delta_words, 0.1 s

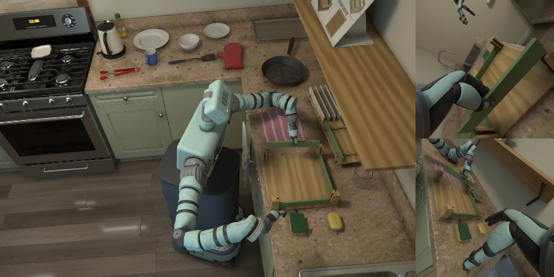R 171 1279 650, 17 98 14, 76 -22 61, 81, tips 13 -10 103, 18 89 104, 3 90 105. L 336 1369 1127, 18 98 -7, -5 8 100, 3, tips 13 -30 105, 19 -44 106, 4 -46 105. Base. Camera 2421, -5 76 65, 100 7 0

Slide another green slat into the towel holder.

R right 0 tipaway 0t500500500i500500500m500500500 L right 0 close 3t504477490i497517492m500507497 B500500500
